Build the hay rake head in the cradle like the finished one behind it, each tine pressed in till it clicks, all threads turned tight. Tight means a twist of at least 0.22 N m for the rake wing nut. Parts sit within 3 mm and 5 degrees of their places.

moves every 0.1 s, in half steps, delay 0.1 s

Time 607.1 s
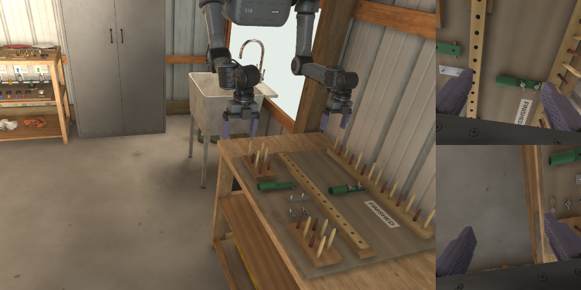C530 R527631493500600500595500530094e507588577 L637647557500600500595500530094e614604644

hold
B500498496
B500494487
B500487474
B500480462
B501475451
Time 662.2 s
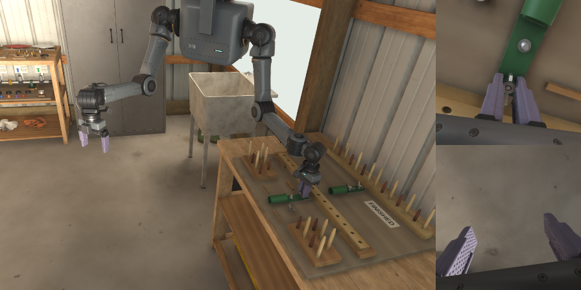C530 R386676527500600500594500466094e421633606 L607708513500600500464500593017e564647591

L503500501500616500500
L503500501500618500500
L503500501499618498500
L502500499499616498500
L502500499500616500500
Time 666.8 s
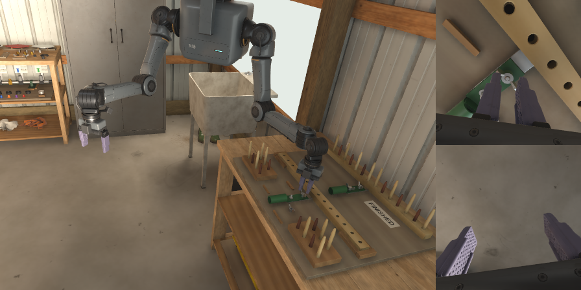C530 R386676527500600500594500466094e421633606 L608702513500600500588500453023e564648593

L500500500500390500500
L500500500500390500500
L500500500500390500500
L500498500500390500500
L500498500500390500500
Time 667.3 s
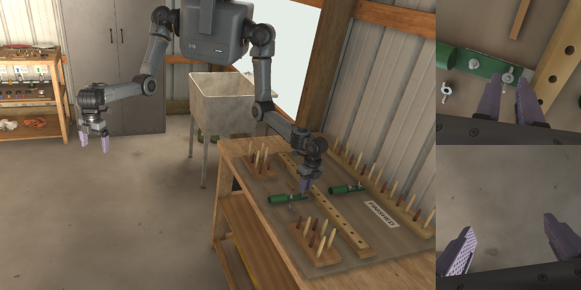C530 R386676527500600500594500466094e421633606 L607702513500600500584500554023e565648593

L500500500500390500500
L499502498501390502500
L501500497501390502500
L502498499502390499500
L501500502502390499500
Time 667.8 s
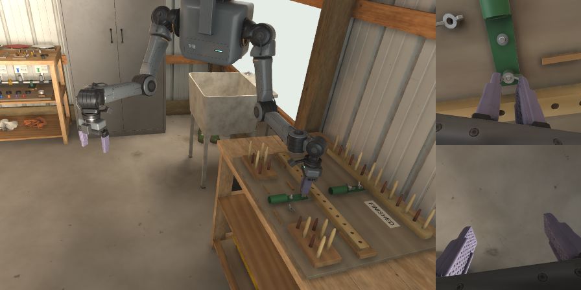C530 R386676527500600500594500466094e421633606 L608701513500600500494500600023e567646590

L500500500500390500500
L499500498500390500500
L500500500500392500500e506494484
L501500502500392500500e503498493
L499500503500394500500e502500499
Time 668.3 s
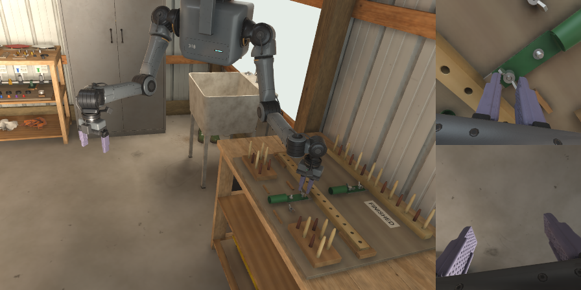C530 R386676527500600500594500466094e421633606 L608701513500600500410500543023e570644584

L500500500500408500500e500500500
L500500500500430500500e499500503
L500500500500460500500
hold
hold
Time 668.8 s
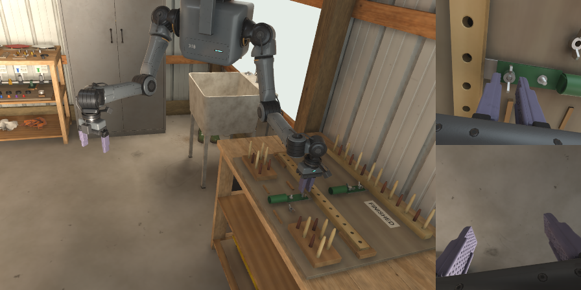C530 R386676527500600500594500466094e421633606 L608701513500600500404500470023e570644584

hold
L500518500
L498534501
L496532500
L500522500500500500477
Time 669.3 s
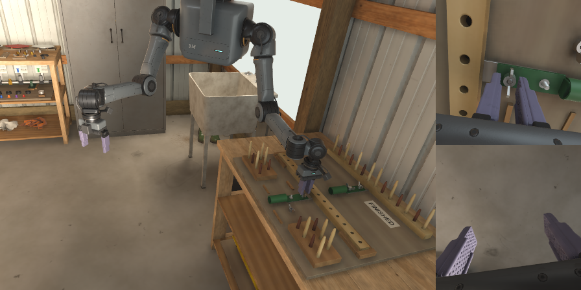C530 R386676527500600500594500466094e421633606 L608705513500600500405500470023e566644582

L502512499
hold
hold
hold
hold
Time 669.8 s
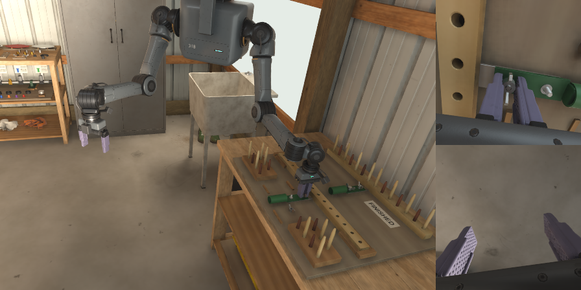C530 R386676527500600500594500466094e421633606 L607708513500600500405500470017e563644581

L500498500500506500500
L500498500500530500500
L500498500500558500500
L500498500500586500500
L500500500500608500500
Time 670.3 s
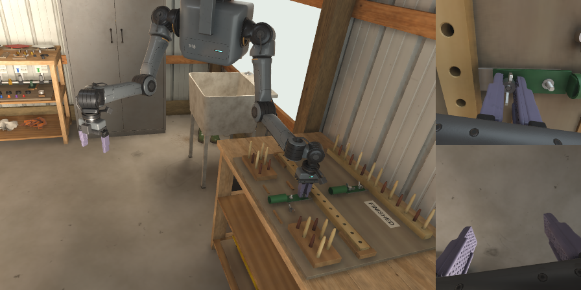C530 R386676527500600500594500466094e421633606 L607708513500600500400500492017e563645583

L500500500500616500500
L500500500500616500500
L500500500500616500500
L500500500500616500500
L500500500499616498500
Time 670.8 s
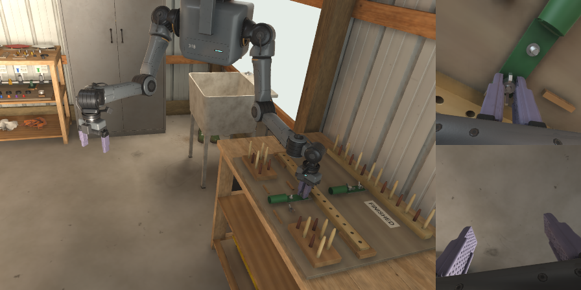C530 R386676527500600500594500466094e421633606 L607708513500600500446500584017e564647590

L500500500499616498500
L500500500500616500500
L500500500500616500500
L500500500500614500500
L501500502500614500500
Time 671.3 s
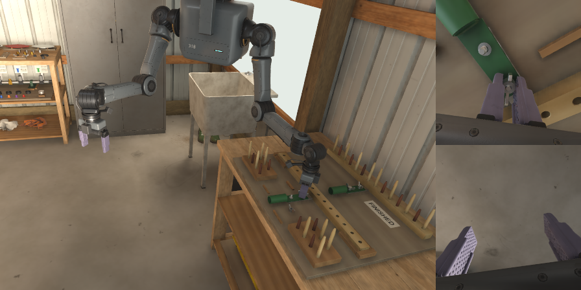C530 R386676527500600500594500466094e421633606 L607709513500600500552500585017e564648593

L501500502500614500500
L501500502500614500500
L500500500500616500500
L501500502500616500500e521494489
L501500502500614500500
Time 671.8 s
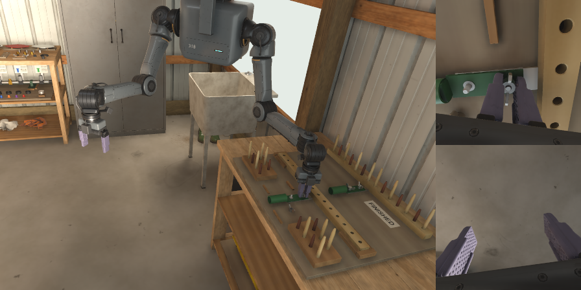C530 R386676527500600500594500466094e421633606 L607709513500600500600500492017e567647592

L501500502500614500500
L501500502499614498500
L501500502499616498500
L501500502502616499500
L501500502502614499500e532488487
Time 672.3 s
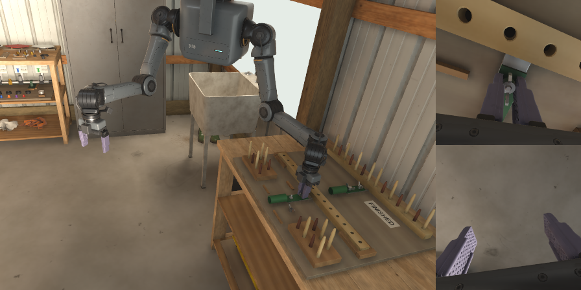C530 R386676527500600500594500466094e421633606 L607709513500600499537499407017e574645588

L501500502502614499500e514494496
L501500502500614500500e503500501
L501500502500614500500e503500501
L501500502500616500500e498502501
L501500502500616500500e500500500
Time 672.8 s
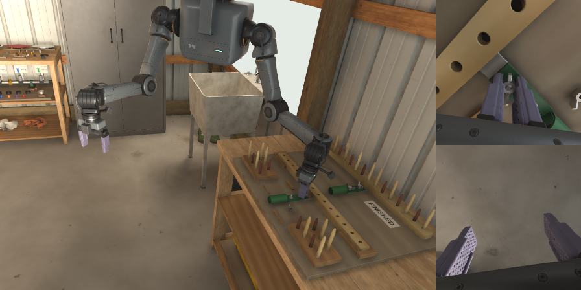C530 R386676527500600500594500466094e421633606 L607709513500600500433500425017e578643587

L501500502500612500500e506498498
L502500499500596500500e509498499
L502500499500574500500
L502500499500542500500
L500500500500516500500
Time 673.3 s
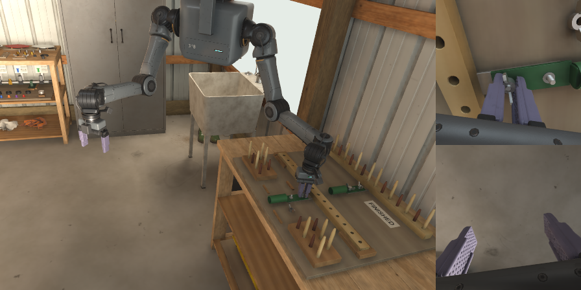C530 R386676527500600500594500466094e421633606 L607709513500600500400500509016e580642586

L500500500
hold
L500500500500504500510
L500500500500504500505
hold
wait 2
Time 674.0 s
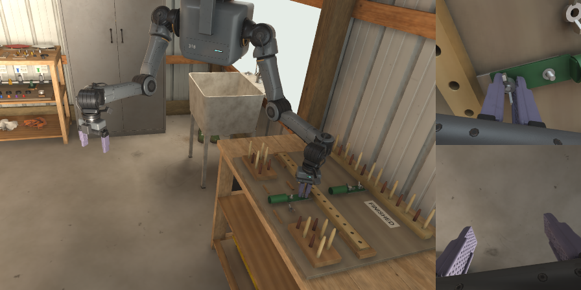C530 R386676527500600500594500466094e421633606 L607709513500600500401500515019e581642586

hold
L500496500
L499476498e467506485
L499456498e438508471
L496458498500494500500e436506470
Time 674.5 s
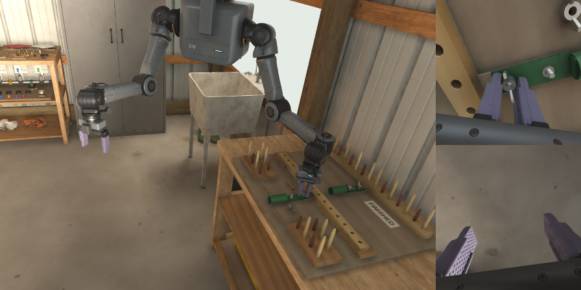C530 R386676527500600500594500466094e421633606 L608706513500600500401500516021e578642585

L498468497500484500507e449504483
L494482494500458500500e468506502
L490492488500432500500e486506511
L486498483502412499500e493506514
L484500479500402500500
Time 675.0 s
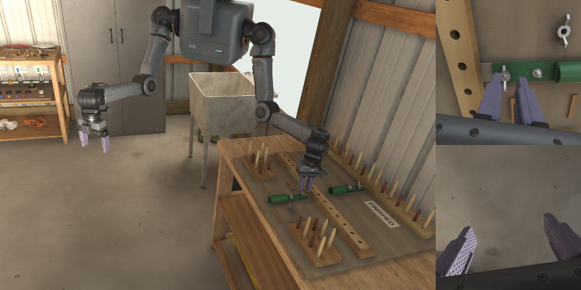C530 R386676527500600500594500466094e421633606 L606699512500600500401500485027e566644582

L483502480500398500500
L484500479500396500500
L483500477499396498500
L484500479499398498500
L485500481500398500500
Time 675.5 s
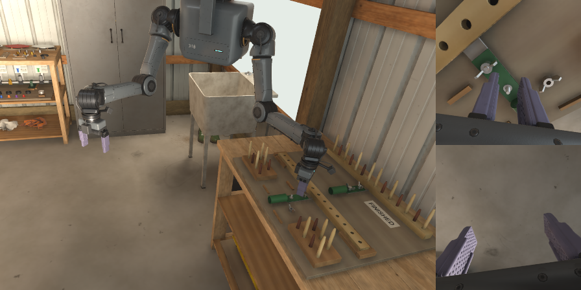C530 R386676527500600500594500466094e421633606 L602699506500600500458500409028e565645585

L484500479500396500500
L483500477500396500500
L484500479500398500500
L484498479500398500500
L484500479500396500500
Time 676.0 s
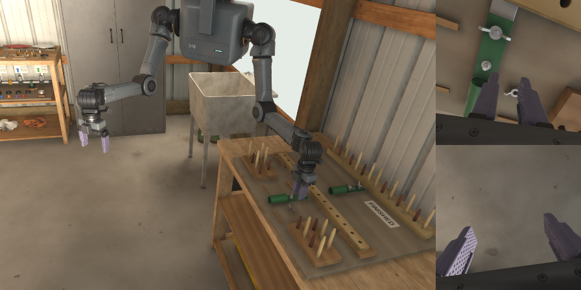C530 R386676527500600500594500466094e421633606 L597699500500600500553500415028e565645584

L484500479500396500500
L484500479500398500500
L484500479500400500500
L485500481500404500500
L489500486500426500500
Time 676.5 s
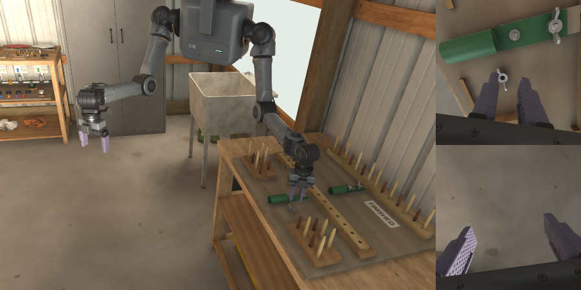C530 R386676527500600500594500466094e421633606 L593699494500600500600500498028e564643580

L492498491500454500500
L497500495502478499500
hold
L500500500500500500500
hold
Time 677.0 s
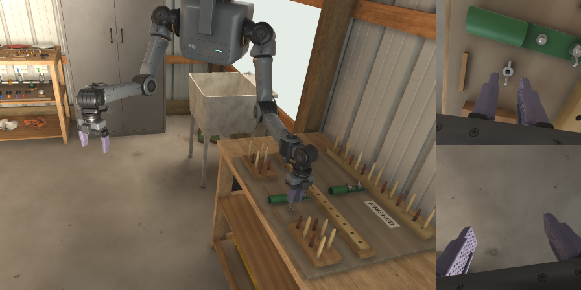C530 R386676527500600500594500466094e421633606 L591699491500600500593500538028e564642576

L498502501
L499512498
L500526500
L498542501
L498552501
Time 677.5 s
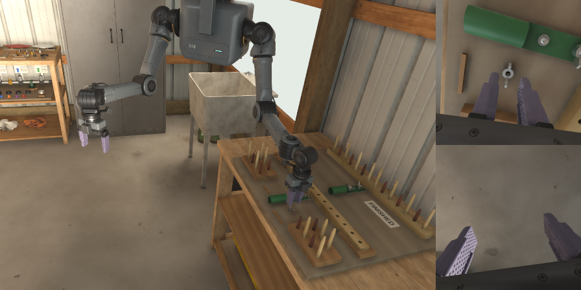C530 R386676527500600500594500466094e421633606 L591702492500600500593500538028e563642576

L500542500
L500526500
L500512500
L500504500
hold
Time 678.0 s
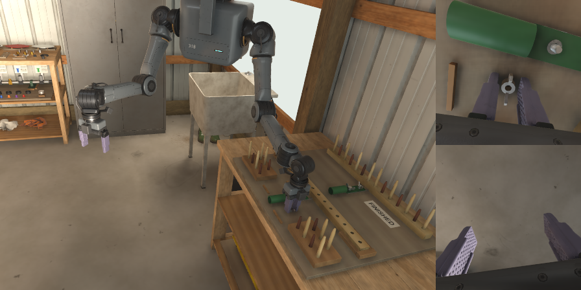C530 R386676527500600500594500466094e421633606 L591711492500600500593500537028e561641575

L500500500500500500472
hold
hold
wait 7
L502500499
hold
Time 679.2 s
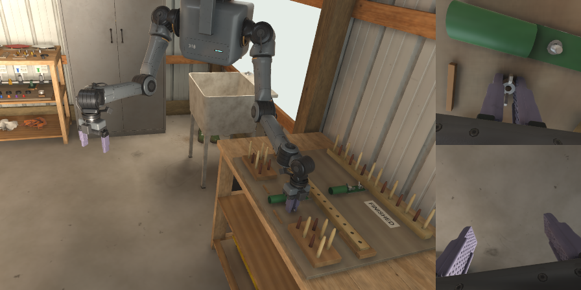C530 R386676527500600500594500466094e421633606 L591711492500600500593500537017e561641575

hold
hold
L501482502
L501462502
L501440502500492500500
L501428502500480500500
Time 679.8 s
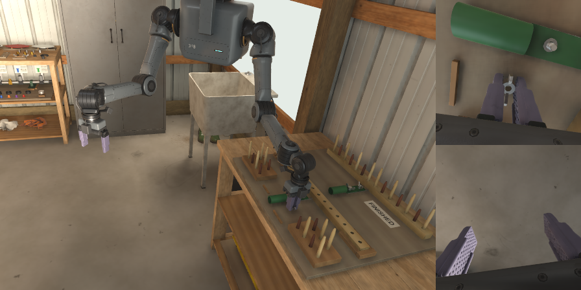C530 R386676527500600500594500466094e421633606 L591707492500600500593500537017e562642576

L503448508500454500500
L503476512500428500500
L501494516500412500500
L502498515500404500500
L505500516501402502500
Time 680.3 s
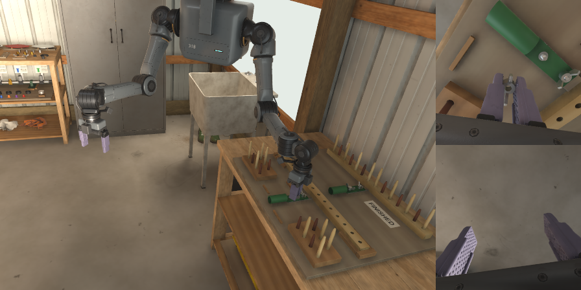C530 R386676527500600500594500466094e421633606 L591696494500600499561500579017e565642578

L505500516501400502500
L504500517500400500500e511492488
L502500518502402499500e513494491
L504500517502402499500e514500503
L505500516500400500500e510506515
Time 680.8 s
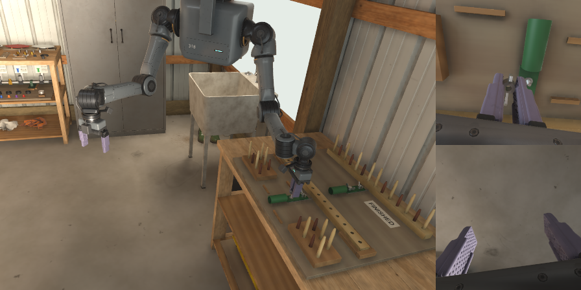C530 R386676527500600500594500466094e421633606 L592696499500600500470500596017e568641576

L504500517500400500500e507508519
L502500518500400500500e507506519
L504500517500400500500e508506516
L504500517500400500500e508506516
L504500517500400500500e507508519
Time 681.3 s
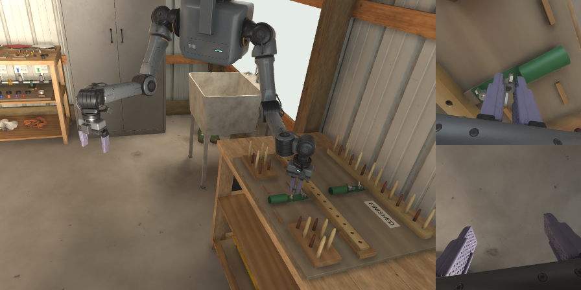C530 R386676527500600500594500466094e421633606 L593696504500600500405500530017e570642581

L504500517500402500500e506506517
L502500515500406500500e507504515
L504500514500414500500e508504512
L502504511500438500500e504502507
L502506506500464500500
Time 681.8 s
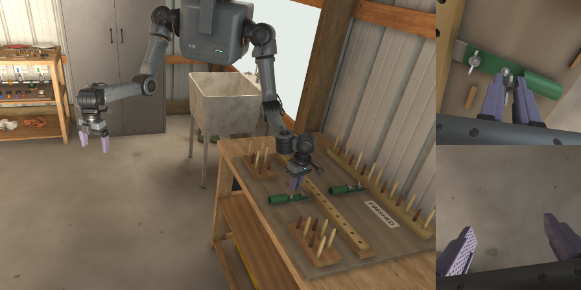C530 R386676527500600500594500466094e421633606 L594696508500600500418500443017e572644585

L499506503500484500500
L500504500500494500500
hold
hold
L500512500
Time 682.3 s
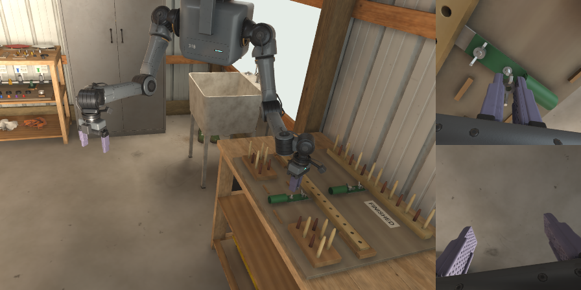C530 R386676527500600500594500466094e421633606 L594697509500600500429500430017e572644585

L501526502
L501532502
L500530500
L500526500
L500520500
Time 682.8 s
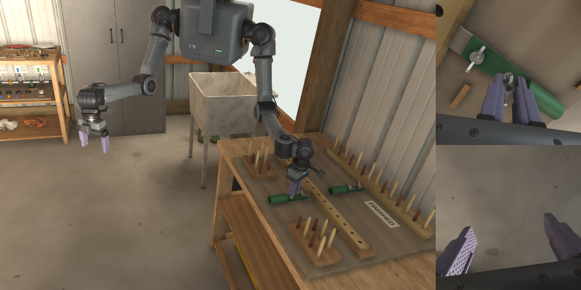C530 R386676527500600500594500466094e421633606 L595704509500600500429500430017e564644583

L500516500
L500512500
L500508500
hold
hold
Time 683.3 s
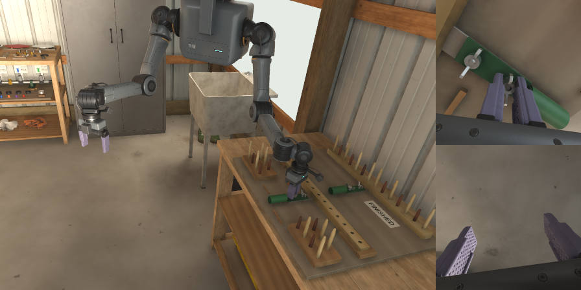C530 R386676527500600500594500466094e421633606 L595707509500600500429500430017e560644582

L500504500500530500500
L500504500500562500500
L500504500500588500500
L500504500500608500500
L500504500500616500500
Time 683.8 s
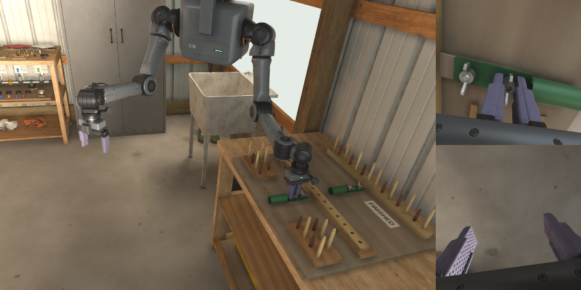C530 R386676527500600500594500466094e421633606 L594707509500600500403500475017e561646585

L498504501500618500500
L498502501499616498500
L498502501499616498500
L498502501500618500500
L498502501500618500500
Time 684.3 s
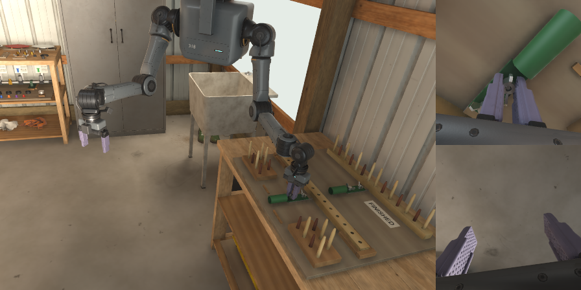C530 R386676527500600500594500466094e421633606 L594707509500600500434500575017e561648591

L499502503500616500500
L499502503500616500500
L499502503500618500500
L499502503500616500500
L501502502500616500500
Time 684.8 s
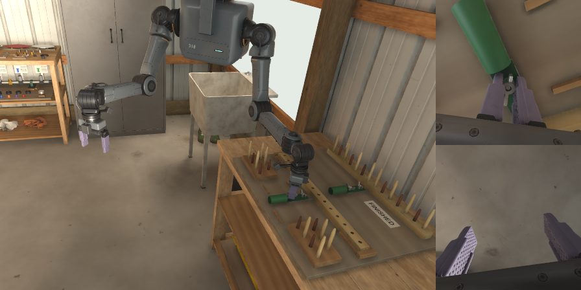C530 R386676527500600500594500466094e421633606 L594707509500600500539500592017e561648594

L501502502500616500500
L501502502499616498500
L501502502499616498500e516496488
L501502502500614500500
L501502502502614499500
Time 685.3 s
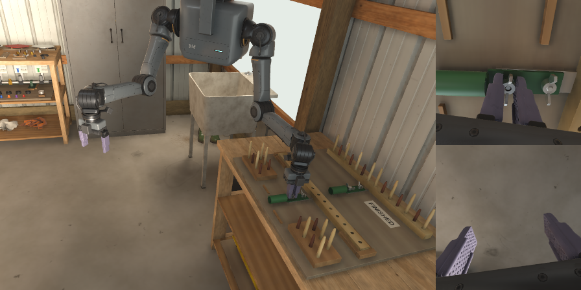C530 R386676527500600500594500466094e421633606 L594708509500600499600500505017e563648592

L503502501502614499500
L503502501502614499500
L503502501500616500500
L503502501500616500500e528488484
L503502501499614498500e517492494
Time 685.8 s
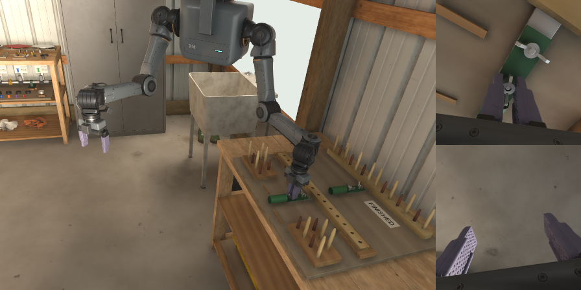C530 R386676527500600500594500466094e421633606 L595708509499600500549500413017e569645586

L502502499499614498500e507498500
L502502499499616498500e504500500
L502500499499614498500e503500501
L500500500500614500500e503500501
L500500500500612500500e504498502
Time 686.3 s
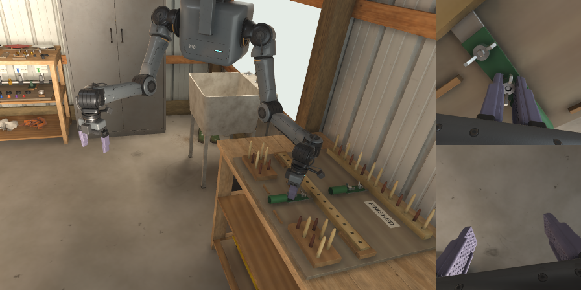C530 R386676527500600500594500466094e421633606 L595708509500600500444500417017e571644585

L500500500499596498500e499500503
L500500500500574500500e499502503
L501500502500542500500
hold
hold
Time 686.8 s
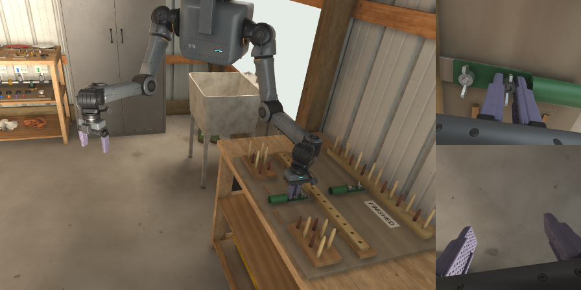C530 R386676527500600500594500466094e421633606 L594708509500600500404500471017e572644585

L503500501500498500510
L503500501500498500506
hold
L500500500
L497496499500498500500
L499476498500488500500e466506491
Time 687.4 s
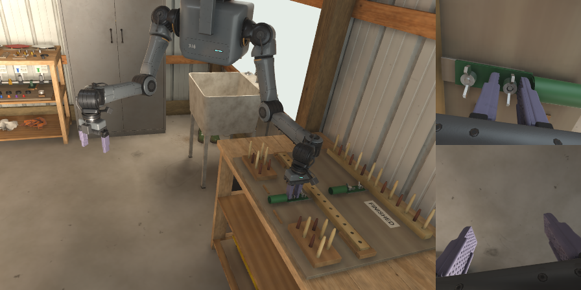C530 R386676527500600500594500466094e421633606 L595708509500600500405500470024e572644585

L501458497500472500500e441508490
L497468499500442500500
L498490501502414499500
L502500503502400499500
L503500501500392500500
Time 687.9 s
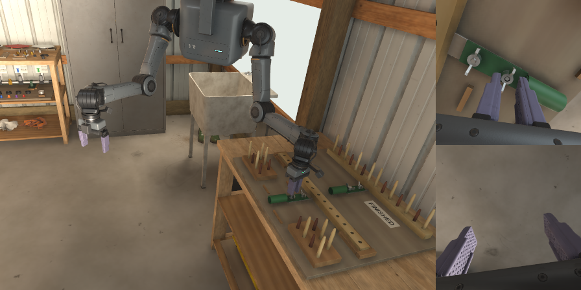C530 R385676527500600500594500466094e421633606 L594701509500600500426500433023e562646585

L499500498500390500500
L499500498500390500500
L500500500499390498500
L501500502499392498500
L498500501500390500500
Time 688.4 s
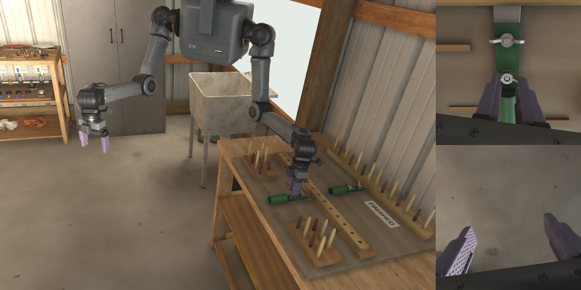C530 R386676527500600500594500466094e421633606 L595701509500600500522500402023e561648591

L500500500500390500500
L500500500500392500500
L500500500500390500500
L500500500500390500500
L500500500500390500500
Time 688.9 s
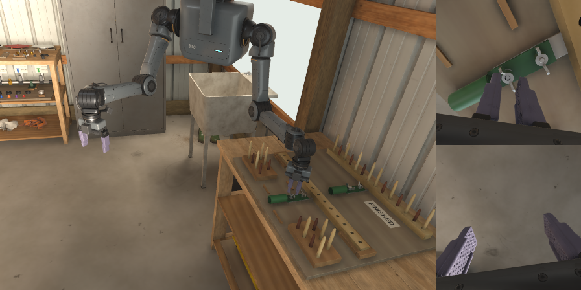C530 R386676527500600500594500466094e421633606 L594701509500600500596500472023e561648593

L500500500500390500500
L502500499500390500500
L502500499500390500500
L500500500500392500500
L498500501500392500500
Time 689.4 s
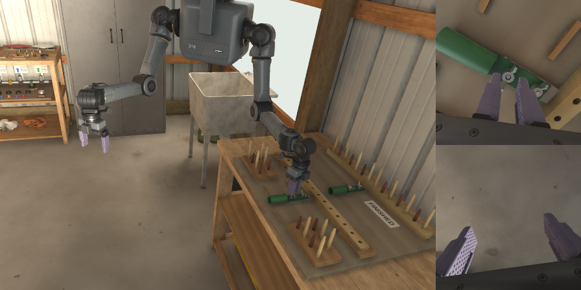C530 R386676527500600500594500466094e421633606 L595701509500600500571500571023e563648593

L500500500500390500500
L500500500500390500500
L500500500501390502500
L500500500501390502500
L499500498500390500500
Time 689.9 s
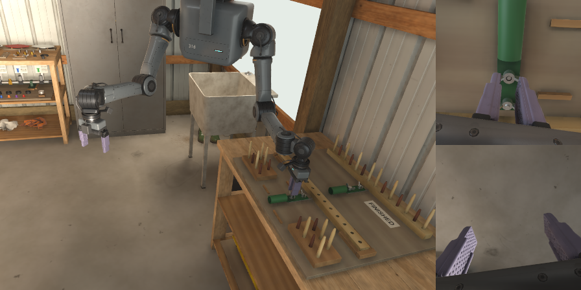C530 R386676527500600500594500466094e421633606 L595701509500600500473500596023e565646589

L500500500502390499500
L502500499502390499500e506494487
L502500499500390500500e501498497
L499500503500394500500e500500500
L498500501500410500500e501500502
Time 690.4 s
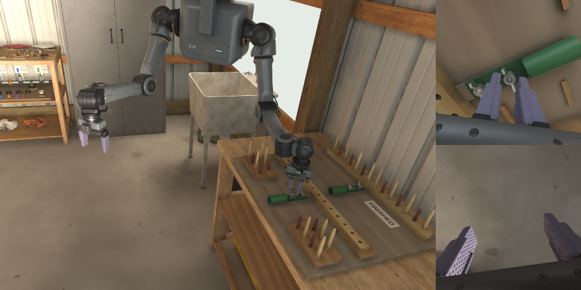C530 R386676527500600500594500466094e421633606 L595701509500600500403500523023e567645584

L500500500500430500500
L500500500500460500500
hold
hold
hold
